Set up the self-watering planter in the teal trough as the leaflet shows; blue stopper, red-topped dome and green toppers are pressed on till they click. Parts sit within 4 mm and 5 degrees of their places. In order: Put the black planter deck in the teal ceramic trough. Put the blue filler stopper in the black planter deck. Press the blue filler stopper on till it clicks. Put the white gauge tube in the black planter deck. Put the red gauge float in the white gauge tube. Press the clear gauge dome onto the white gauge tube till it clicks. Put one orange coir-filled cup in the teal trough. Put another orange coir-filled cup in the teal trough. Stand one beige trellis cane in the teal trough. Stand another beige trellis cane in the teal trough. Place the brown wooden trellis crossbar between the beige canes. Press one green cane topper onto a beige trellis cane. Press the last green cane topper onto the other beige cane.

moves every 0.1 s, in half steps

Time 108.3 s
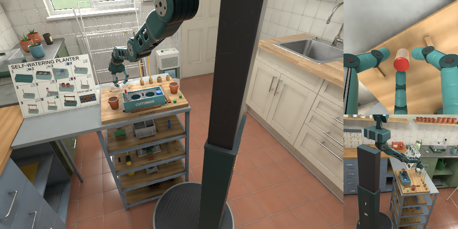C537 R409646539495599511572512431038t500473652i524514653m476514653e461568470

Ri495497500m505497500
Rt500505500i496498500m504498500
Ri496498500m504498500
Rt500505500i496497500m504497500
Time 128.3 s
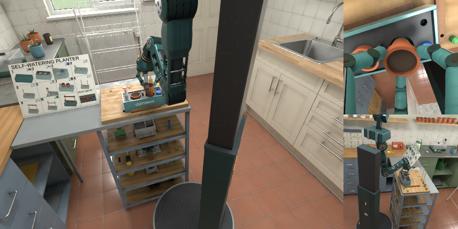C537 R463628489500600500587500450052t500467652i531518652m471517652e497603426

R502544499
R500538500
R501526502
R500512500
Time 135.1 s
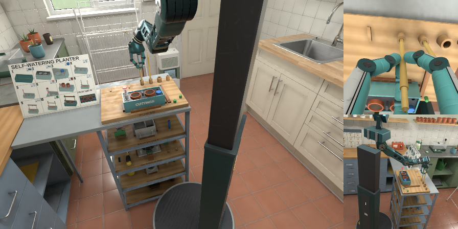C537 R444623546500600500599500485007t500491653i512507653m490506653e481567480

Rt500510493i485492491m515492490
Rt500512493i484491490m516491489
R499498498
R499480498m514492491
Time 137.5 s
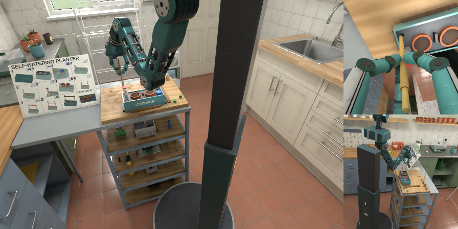C537 R428605488500600500587500451004t500492652i511507652m491505651e475594444

R503504500m515493491
R504510502m515493491
R504514502m515493491
R501514502m515493491
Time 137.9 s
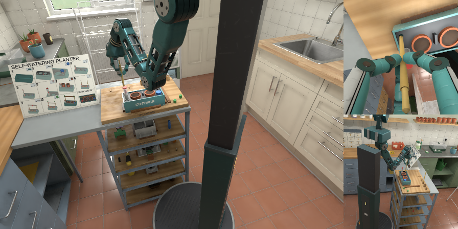C537 R429607489500600500587500451004t500492652i511507652m491505651e476594444

R500514500m515493491
R499514498m515493491
Rm515494491
R500504500m515494491
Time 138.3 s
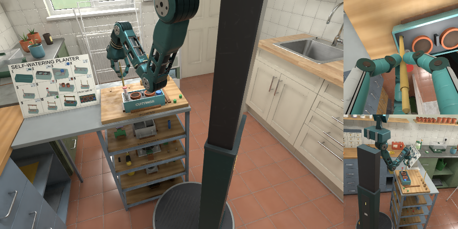C537 R429609489500600500587500451004t500492652i511507652m491505651e477595442

Rm515494491
Rm515494491
Rm515494491
R499516498m515494491
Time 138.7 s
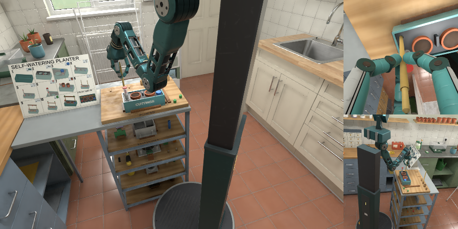C537 R429609489500600500587500451004t500492652i511507652m491505651e477595442

R499536498m515494491
R499550498m515494491
R499552498m515494491
R497542500m515494491
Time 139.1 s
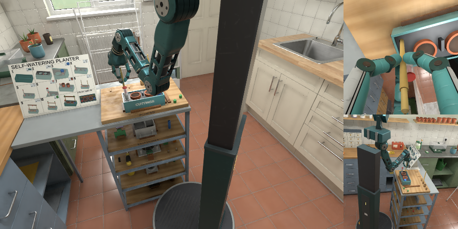C537 R429618488500600500587500451004t500492652i511507652m491505651e480597439

R499530498m515494491
R500514500m515494491
R500506500m515494491
Rm515494491
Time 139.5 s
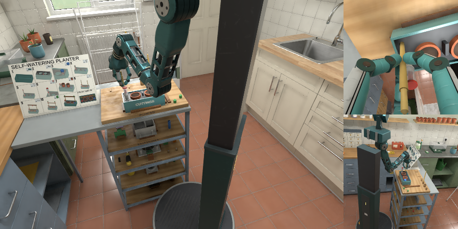C537 R429622488500600500587500451004t500493652i511507651m491505651e481598437

Rm515494491
Rm515494491
Rm515494491
Rm515494491
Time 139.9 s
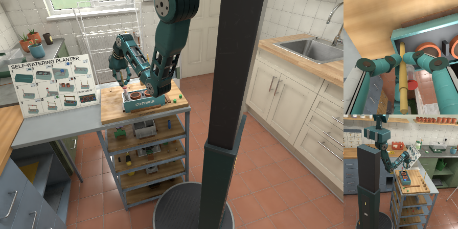C537 R428622488500600500587501451004t500493652i511507651m491505651e481598437

Rt501507496i488493493m512496494
Rt500502499i496498498m504499498
R500500500t500499500i501500500m499500500
Rt500499500
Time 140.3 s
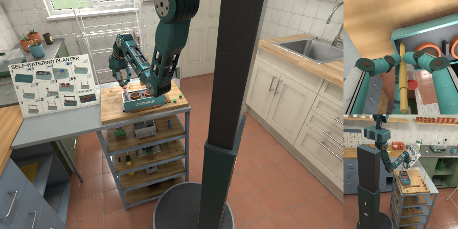C537 R428622488500600500587500451006t500492652i512507652m490506652e481598437

Rt500498500i501501500m499501500
Rt500498500i502501500m498501500
R500496500t500492500i505503500m495503500
R500474500t500491500i507504500m493504500
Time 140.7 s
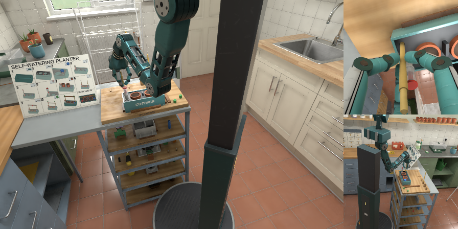C537 R428622488500600500587500451012t500488652i515508652m488507652e481598437

R500448500i504503500m495503500
R500428500t500496501i501501501
R500418500i499499501
R501414502
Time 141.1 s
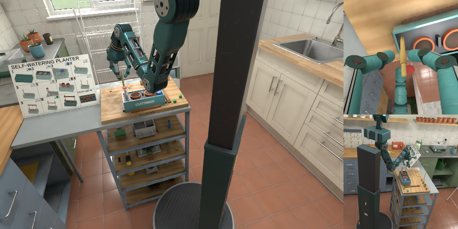C537 R429609488499600500587501451024t500480653i519511653m483510652e477595442

R506418513502500499500
R530440560500498497500
R552462610
R568482643
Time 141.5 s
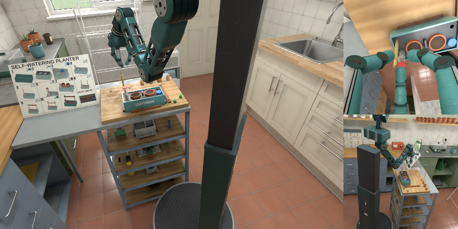C537 R434596499500600501588500452024t500480653i518510653m483510652e474588455

R572490652
R573498649
R571502643501500502500
R566508632
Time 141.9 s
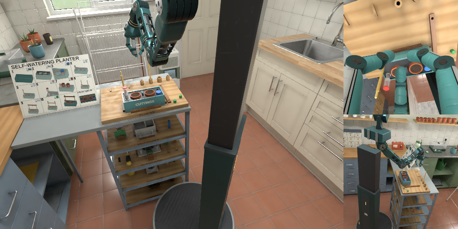C537 R448595530500600499588499452024t500480653i518510653m483510652e481577472

R559512620
R545516588
R529516558
R511512526
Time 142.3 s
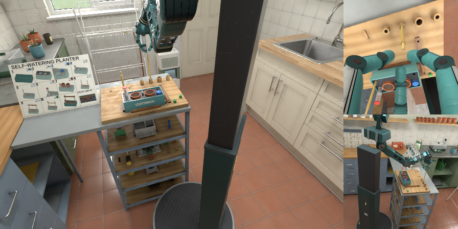C537 R458598549500600499588500452024t500480653i518510653m483510652e486567482

hold
hold
hold
hold
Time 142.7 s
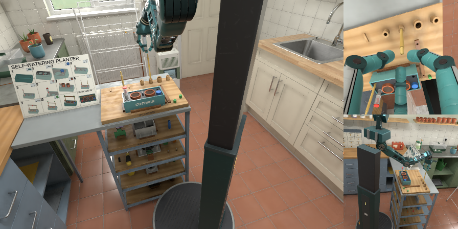C537 R458598550500600500588500452024t500480653i518510653m483510652e487567482

hold
hold
R500500503
hold
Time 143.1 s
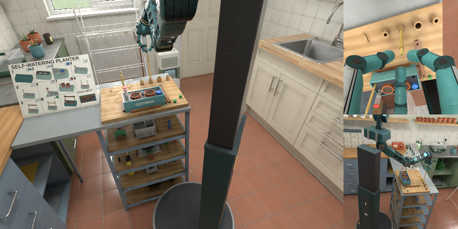C537 R458598550500600500588500452024t500480653i518510653m483510652e487567482

R500500500
hold
hold
R499512498t500498500i501501500m498501501
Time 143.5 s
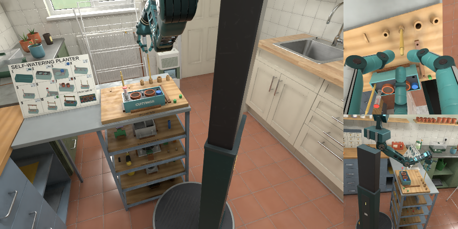C537 R458598550500600500588500452024t500480653i518510653m483510652e487567482

R499528498499502498500
R499546498
R500554500
R502562499
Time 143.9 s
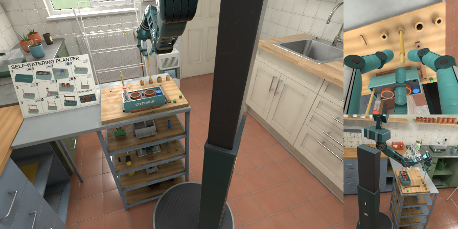C537 R458607550501600500587499451027t500478653i519511653m481511653e487569481

R500562500
R500560500
R499558498
R499546498
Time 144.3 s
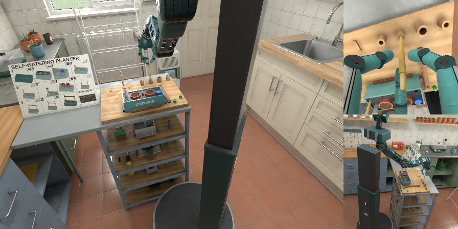C537 R458619550501600500587499451027t500478653i519511653m481511653e487572478

R499532498
R500516500
hold
hold
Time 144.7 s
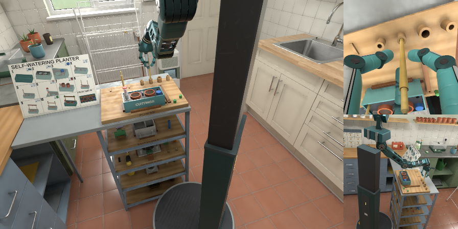C537 R458623550501600500587499451027t500478653i519511653m481511653e487573478

hold
hold
hold
R499498498
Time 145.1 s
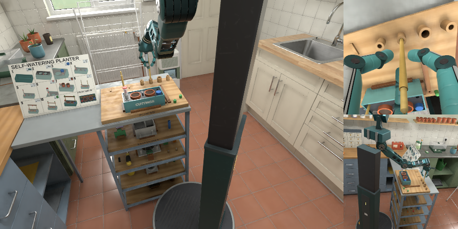C537 R458623550501600500587499451027t500478653i519511653m481511653e487573478

hold
hold
hold
Rt500504500i497498500m503498500
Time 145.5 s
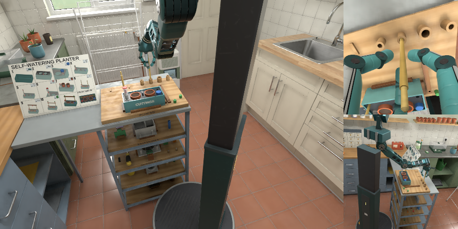C537 R458623550501600500587499451027t500478653i519511653m481511653e487573477

Rt500506500i495497500m505497500
Rt500506500
Rt500506500i495497500m505497500
Rt500506500i495497500m505497500
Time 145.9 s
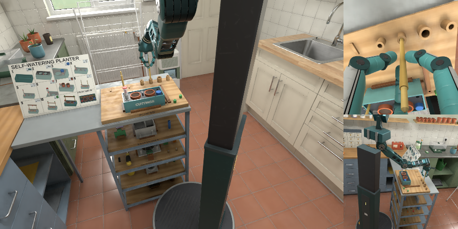C537 R458623550501600500587499451015t500485653i514508653m486508653e487573477

Rt500506500i495497500m505497500
Rt500506499i494497499m506497499
Rt500502499i498499499m502499499
Rt500506496i492496495m508496495
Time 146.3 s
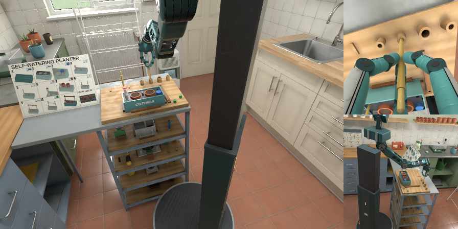C537 R458623550501600500587499451007t500489653i511506654m489506654e487573478

Rt500510494i486492491m514492491
R502496499t500514493i482490489m518490489
R502480499t500513493
R500460500
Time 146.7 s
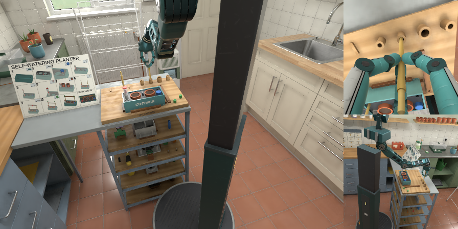C537 R458622550501600500587499451004t500491652i510506652m490506652e488573477

R500446500
R503444493
R512448462500510500500
R522454426500522500500
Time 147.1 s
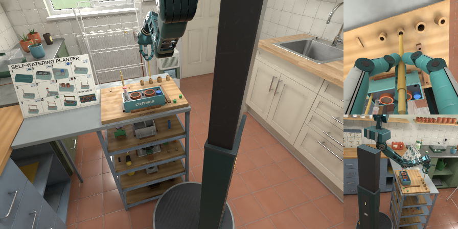C537 R459611548500600500586500449004t500491652i510506652m490506652e488574477

R531462391498530501500
R537466372498534501500
R541472359497538500500
R542480354499542498500
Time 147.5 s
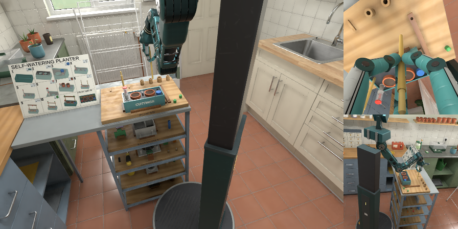C537 R466603523499600501572501431004t500491652i510506652m490506652e491588462

R538492363497540500500
R528512400497528500500
R515522441496516498500
R506518474496508498500
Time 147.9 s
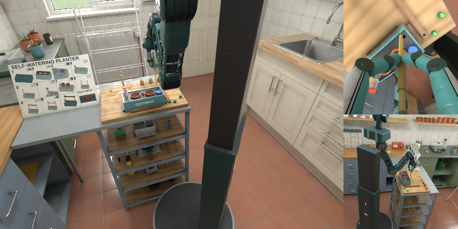C537 R472604502500600501556501417004t500491652i510506652m490506652e493597446

hold
hold
hold
hold
